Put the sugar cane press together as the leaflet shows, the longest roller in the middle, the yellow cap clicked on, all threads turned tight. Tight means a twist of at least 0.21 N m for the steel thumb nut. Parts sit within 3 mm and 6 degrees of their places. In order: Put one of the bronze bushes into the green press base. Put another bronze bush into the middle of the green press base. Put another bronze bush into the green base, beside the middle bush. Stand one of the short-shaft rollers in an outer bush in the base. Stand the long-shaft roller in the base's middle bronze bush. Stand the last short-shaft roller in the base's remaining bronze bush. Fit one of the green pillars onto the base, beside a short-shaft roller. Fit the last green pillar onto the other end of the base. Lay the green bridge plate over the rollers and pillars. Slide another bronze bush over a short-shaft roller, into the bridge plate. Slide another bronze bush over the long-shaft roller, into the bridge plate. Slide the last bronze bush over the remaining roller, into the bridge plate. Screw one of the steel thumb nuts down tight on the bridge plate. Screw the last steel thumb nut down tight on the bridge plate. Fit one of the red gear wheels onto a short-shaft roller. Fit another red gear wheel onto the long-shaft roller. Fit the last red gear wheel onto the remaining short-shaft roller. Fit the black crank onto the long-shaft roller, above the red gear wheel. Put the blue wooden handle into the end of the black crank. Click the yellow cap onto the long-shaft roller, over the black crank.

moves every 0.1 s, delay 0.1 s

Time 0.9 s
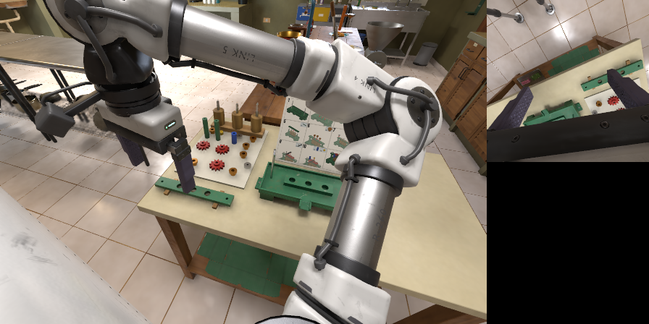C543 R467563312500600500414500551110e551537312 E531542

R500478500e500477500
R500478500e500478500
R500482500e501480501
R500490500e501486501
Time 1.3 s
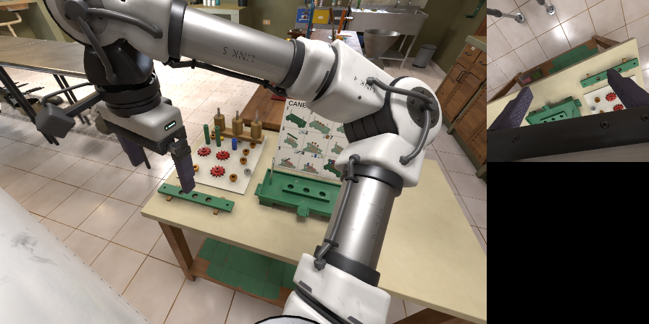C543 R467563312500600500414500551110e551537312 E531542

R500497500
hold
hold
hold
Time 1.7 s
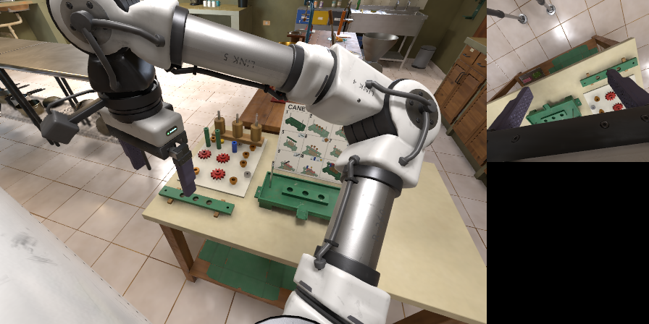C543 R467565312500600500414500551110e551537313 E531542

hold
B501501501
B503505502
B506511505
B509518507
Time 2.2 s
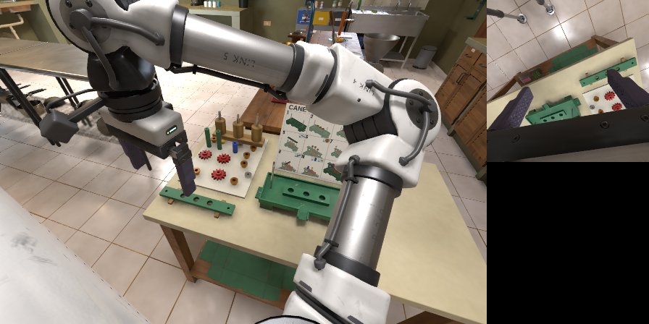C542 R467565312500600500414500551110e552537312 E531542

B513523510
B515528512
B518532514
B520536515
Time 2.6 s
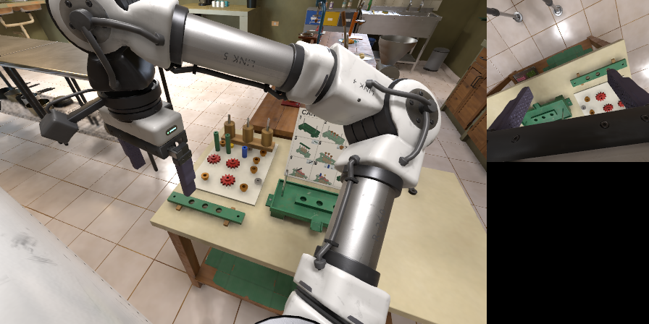C543 R467565312500600500414500551110e553537311 E531542

B522539517
B522542518
B523544519
B524545519
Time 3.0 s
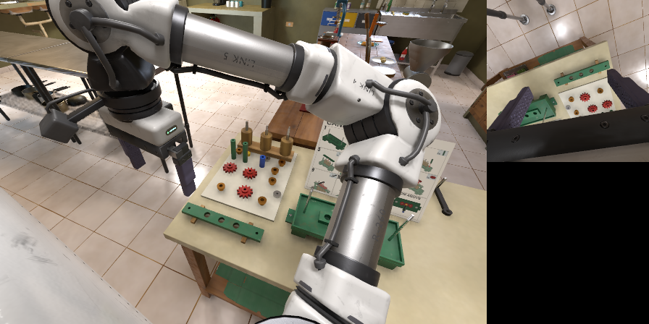C543 R467565312500600500414500551110e553536310 E531542

B525546520
B525546520
B524544519
B523542518
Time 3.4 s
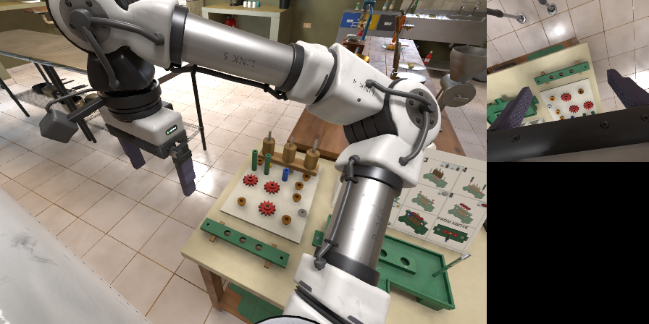C543 R467565312500600500414500551110e553536310 E531542

B522540517
B520537516
B518533514
B515528513
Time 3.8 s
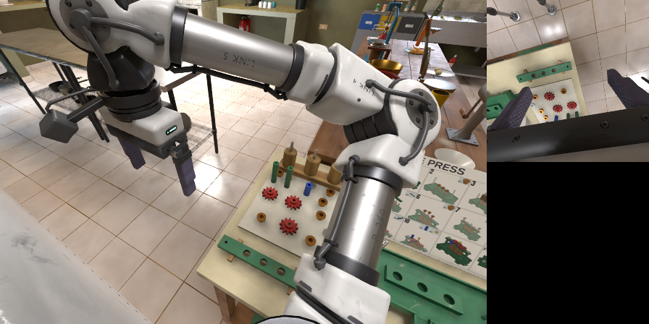C543 R467565312500600500414500551110e553536310 E531542

B513523510
B510518508
B507513505
B504507503
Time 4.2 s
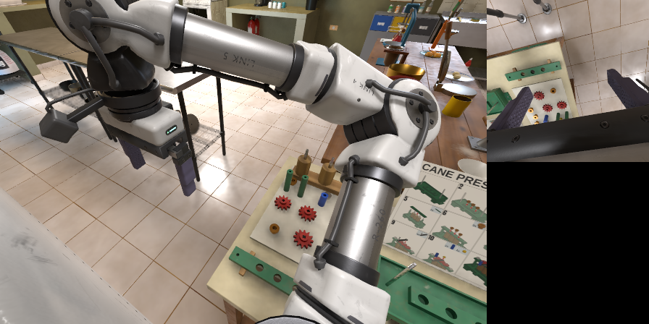C543 R467565312500600500414500551110e552536312 E531542

hold
hold
hold
hold
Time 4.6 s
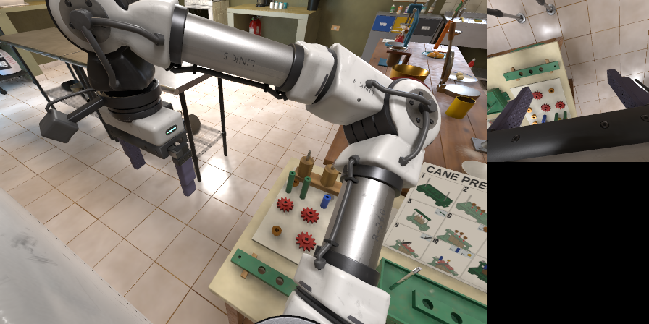C543 R467565312500600500414500551110e551536313 E531542

hold
E492501
E470504
E437507
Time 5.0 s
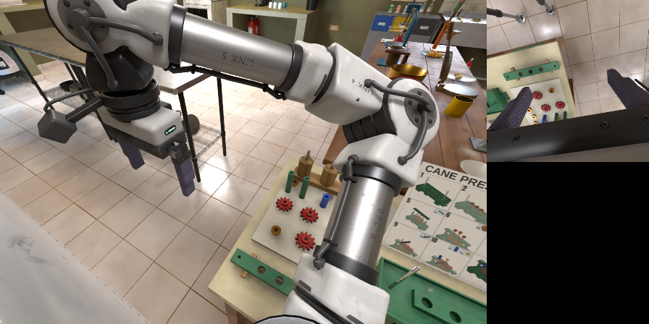C543 R466565312500600500413500550110e550536313 E530543

E402512
E375515
E361516
E364516
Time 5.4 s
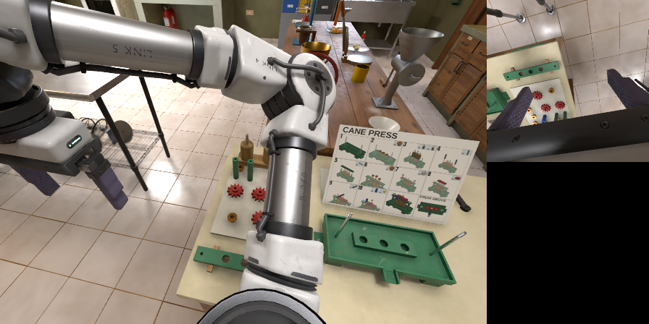C545 R437564293500600500401500513110e514535326 E508545

E383514
E415510
hold
hold
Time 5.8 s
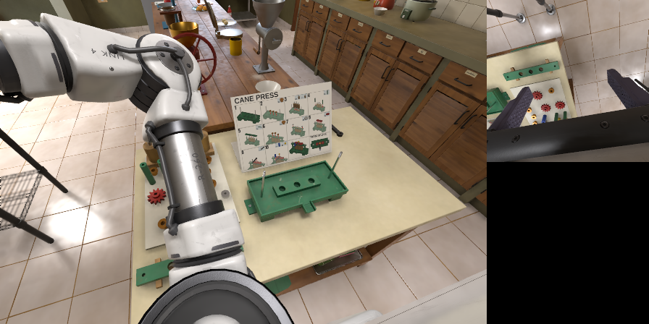C548 R415562258500600500406500467110e469534323 E481548

hold
hold
hold
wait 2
R502506508500504500460
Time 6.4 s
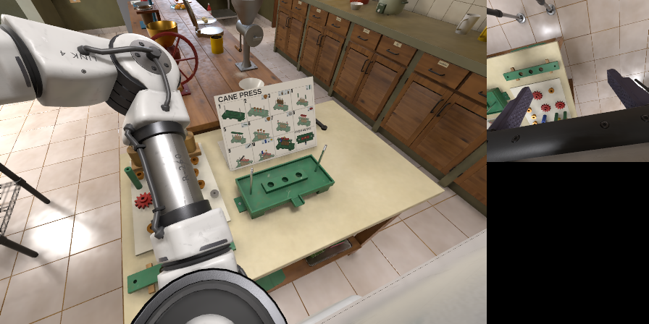C549 R413562254500600500407500462110e464534321 E478549

R503514516500509500460
R505525525500514500460
R506533529500516500460
R506539531500518500460
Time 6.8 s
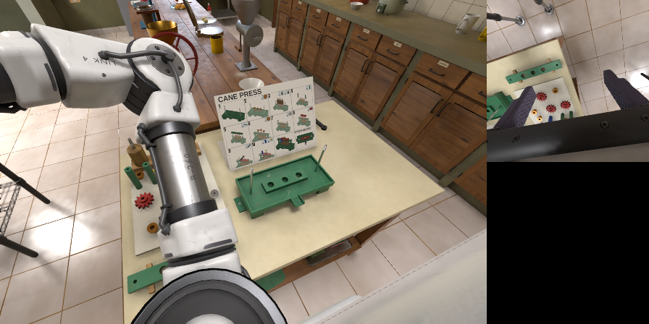C549 R414568259500600500404500473093e470537324 E478549

R506541531500519500467
R506541531500519500500
R506541531500519500500
R506541531500519500500
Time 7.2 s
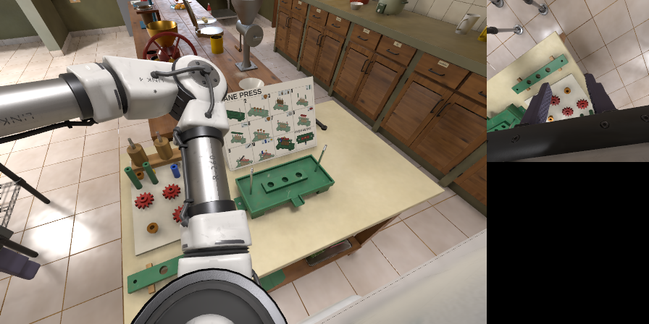C549 R417584272500600500400500499045e482546331 E478549

R505541530500519500500
R506541530501519500500
R506541531501519500500
R506541531500519500500
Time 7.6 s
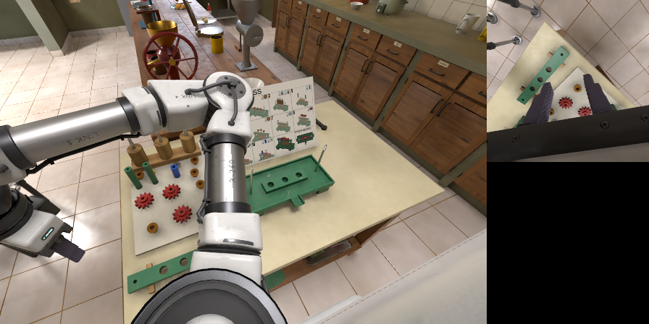C549 R420601284500600500403500525045e494554334 E478549

R506541531500519500500
R506540531500519500500
R506540531501519501500
R506541531501519501500
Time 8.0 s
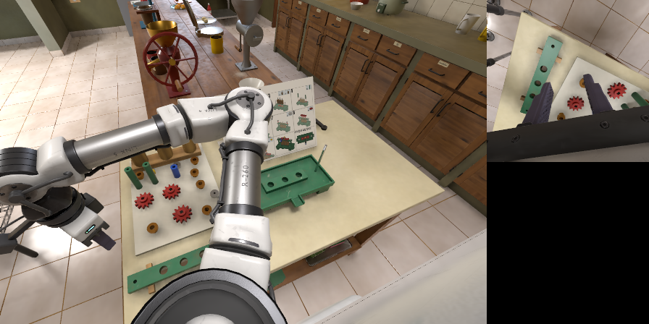C549 R422618296500600499414501550045e504562335 E478549

R506541531500519500500
R505541531500519500500
R506541530500519500500
R506540529501518500500
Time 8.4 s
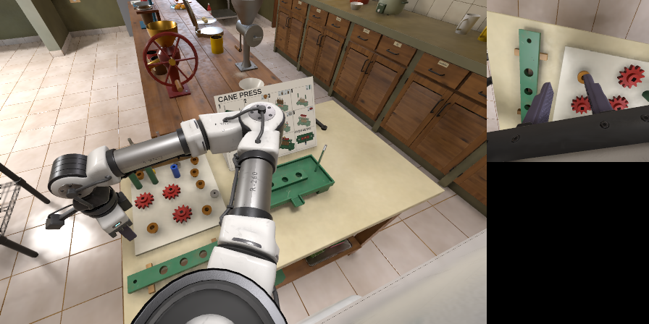C549 R425635309500600499430500572045e511569335 E478549

R505538527501517500500
R504532521500514500500e507521498
R503523514500510500500
R502512507500506500500
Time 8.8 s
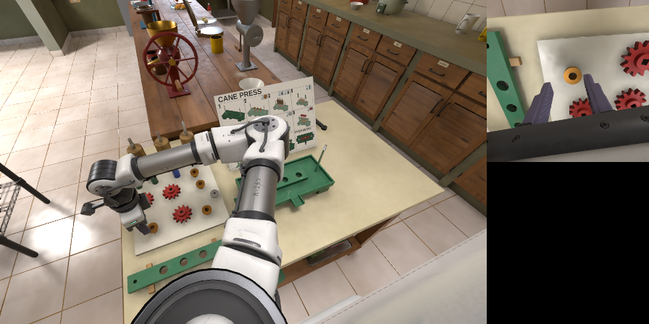C549 R427651320500600500449501586045e515578334 E478549

hold
hold
R499500500
R500502500
R501510500
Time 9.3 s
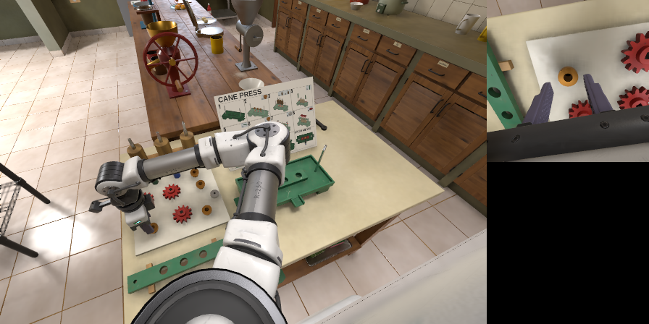C549 R427654321500600499454501589045e515580334 E478549

R501518501
R501520501
R501517500
R501510500
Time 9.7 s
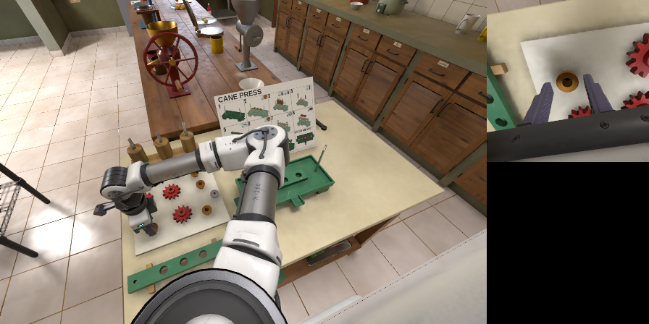C549 R428660321501600499454501589045e515583334 E478549

hold
hold
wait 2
R500500500501500500460
R500500500501500500460
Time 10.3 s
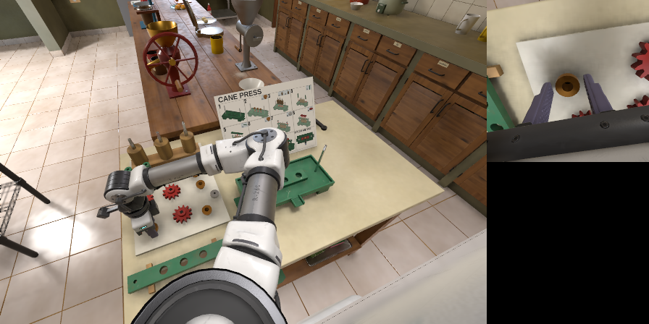C549 R428663321500600500454501589045e515584333 E478549

R500500500500500500460
hold
R500500500500500500468
hold
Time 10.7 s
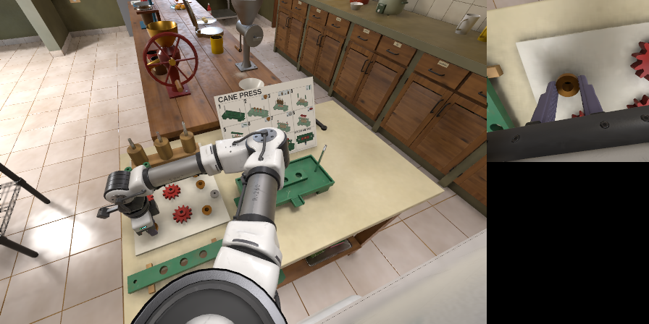C549 R428663322500600500454500589030e515584333 E478549

R500498500
R502489501500502500500
R507479504500506501500
R520475512500511501500
R533476521499515500500
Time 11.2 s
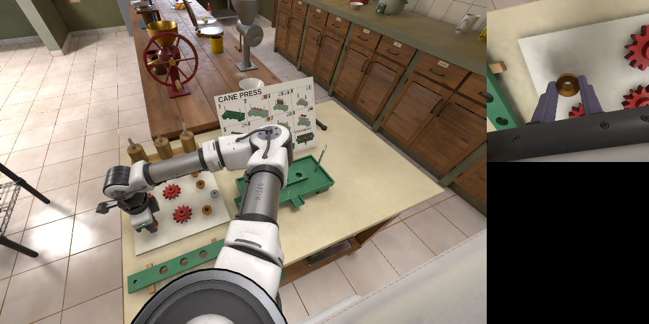C549 R430657323500600500458500591030e517582333 E478549

R542480527499518499500
R545485528500519500500
R547488529500519500500e545495478
R547489529500518500500
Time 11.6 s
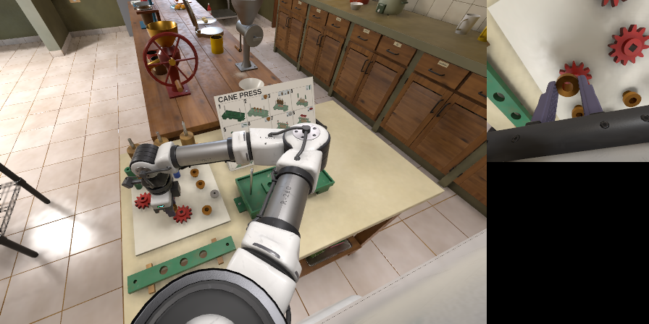C549 R447650333499600500482500598030e534576327 E478549

R547490530500518499500
R547490530500518499500
R546490529500519500500
R546490529500519500500
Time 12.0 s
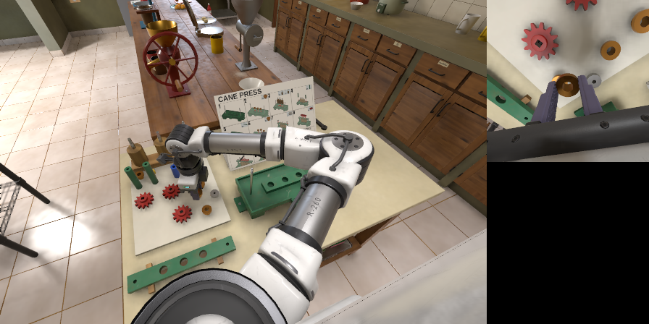C549 R466645345500600500508500600030e549573318 E478549

R546490529500519500500
R547489530500518500500
R548490528501518500500
R549491526501519499500
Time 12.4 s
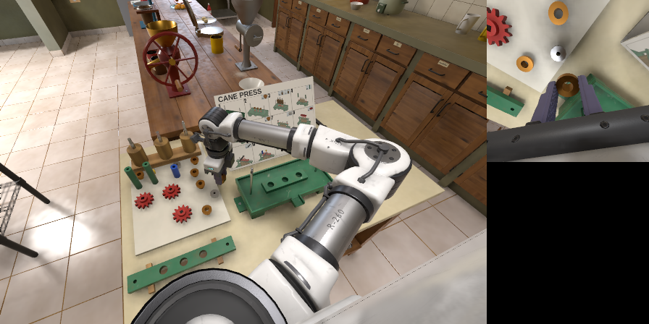C549 R485641357499600499534501594030e559570309 E478549

R550493522500519499500e516498481
R552494519500518500500e517501479
R554497515500518500500
R555498512500519500500
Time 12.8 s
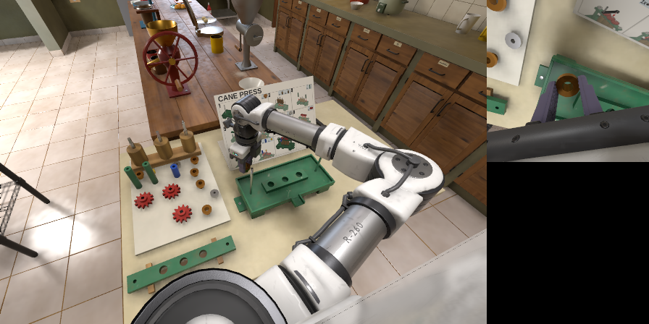C549 R506638366499600500558500582030e566569301 E478549

R555501507500519500500
R555501504500519500500
R556503502500518499500
R555505501500518499500
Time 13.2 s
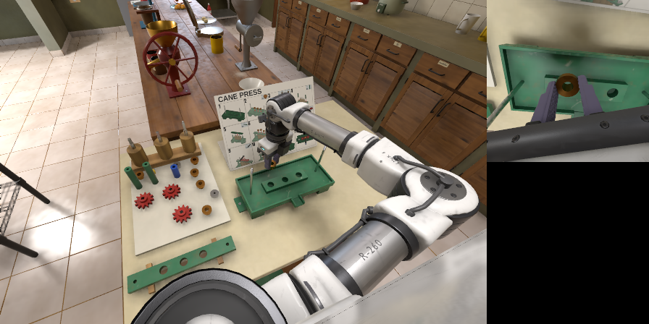C549 R529639369499600500577501563030e572569291 E478549

R553508500501518500500
R548512500501517500500
R535516500500513500500
R519518501500508500500
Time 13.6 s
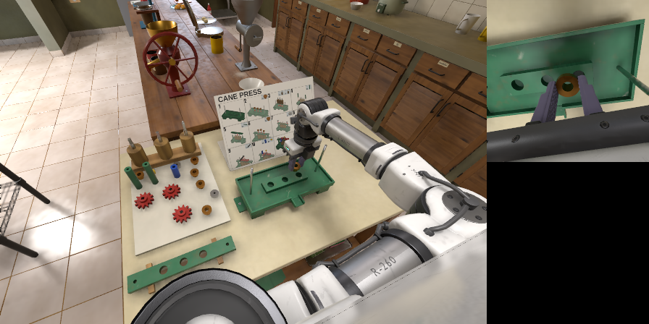C549 R549643369499600500591500543030e576571283 E478549

R508512501500504499500
hold
hold
hold
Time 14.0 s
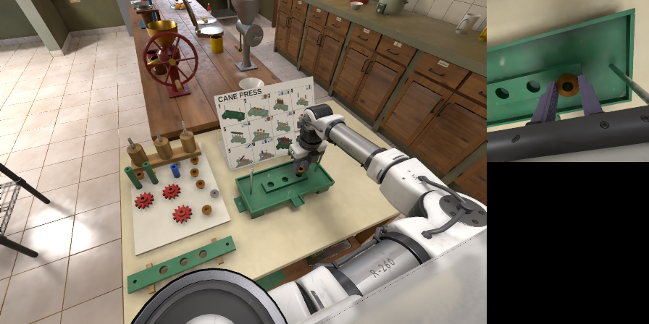C549 R553647369500600500593500538030e577573283 E478549

R499500500
R499502499
R499504498
R499506497
R499506498
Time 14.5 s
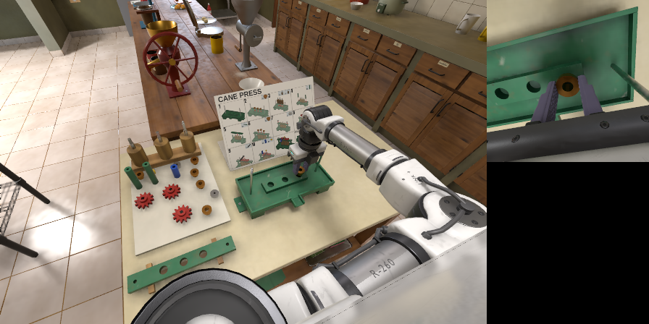C549 R552648368500600500593500538030e577573283 E478549

R500506499
R500506500
R500506501
R500506501
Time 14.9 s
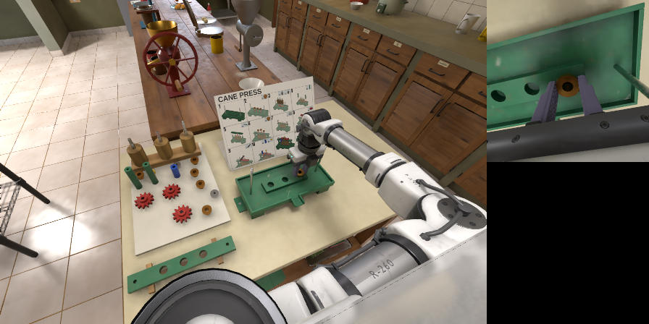C549 R552650368500600500593500538030e577575282 E478549

R500505500
R500504500
hold
hold
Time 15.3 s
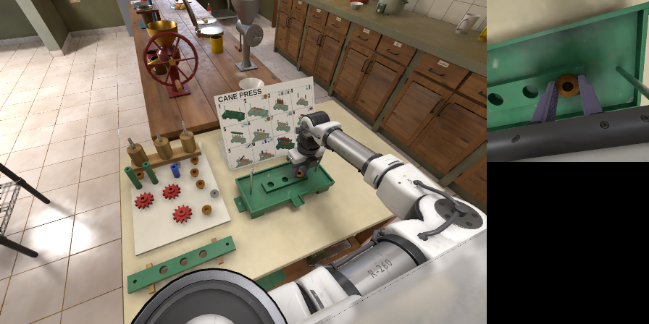C549 R552652368500600500593500538030e577576283 E478549

R500501500500500500516
hold
hold
hold
hold
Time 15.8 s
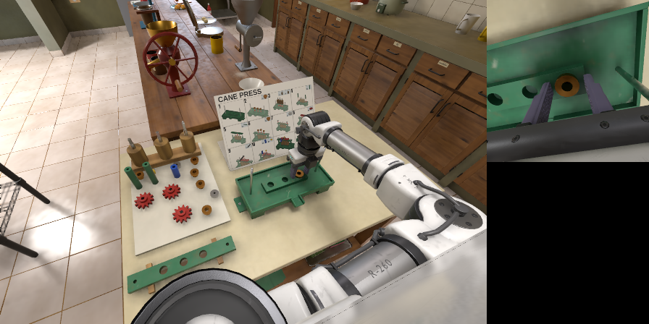C549 R552652368500600500593500538046e577576283 E478549

hold
R497497500
R492489501
R481481502
R464480504e494494513
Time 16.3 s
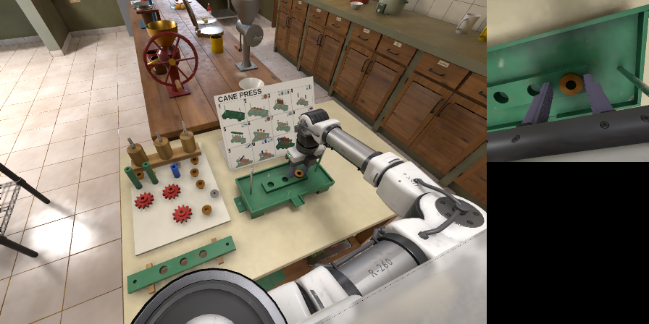C549 R550649368500600500593500538046e577575283 E478549

R450483505e490496520
R443487506e486495526
R442489506
R441490506
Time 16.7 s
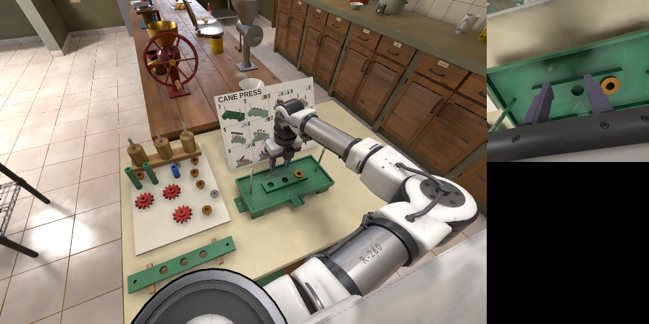C549 R530643370500600500593500538046e573572290 E478549

R441491506
R441496506
R441500506
R440503507
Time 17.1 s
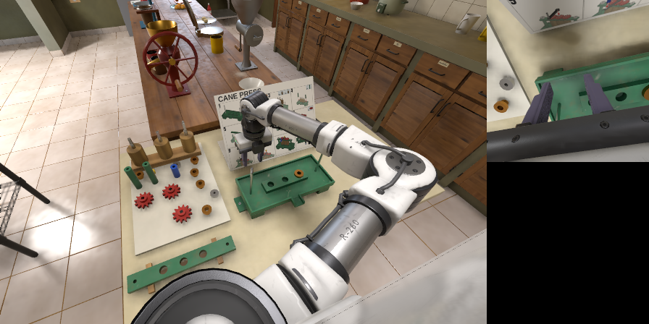C549 R506640373500600500593500538046e565570302 E478549

R441506507
R441510506
R442513506500500501500
R442515506
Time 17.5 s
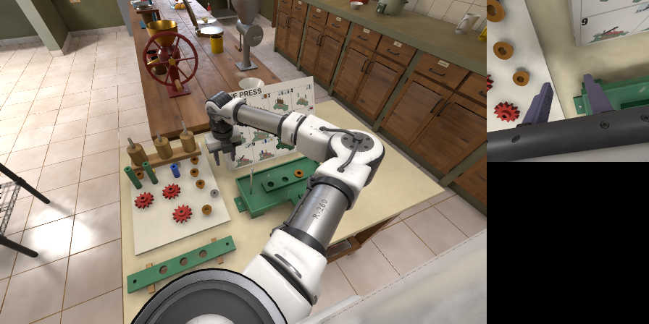C549 R482643376500600500593500538046e552571316 E478549

R444516507
R446520506
R454521505e463518518
R468522503e474518511
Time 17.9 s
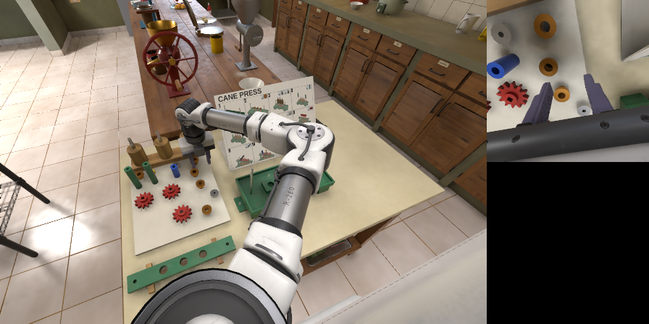C549 R460650378500600500593500538046e535575327 E478549

R482518502e484513506
R493511501e494506502
hold
R500500500500499500500
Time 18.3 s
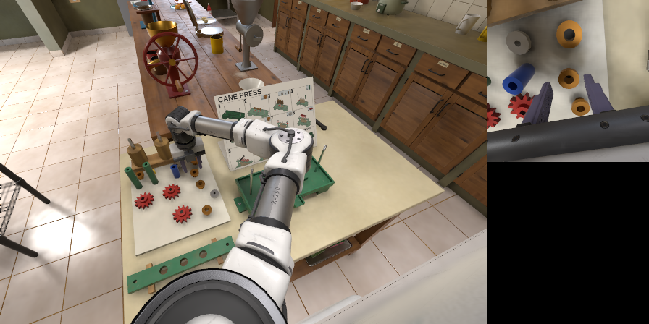C549 R453657379500600500593500538046e527581330 E478549

hold
hold
R501507500
R501513500
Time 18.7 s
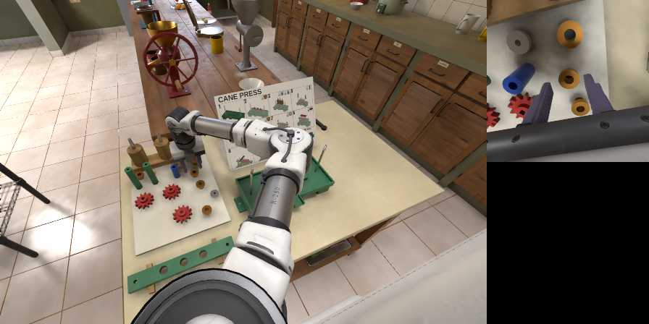C549 R453657379500600500592500539046e527581330 E478549

R501515500
R500512500
hold
hold
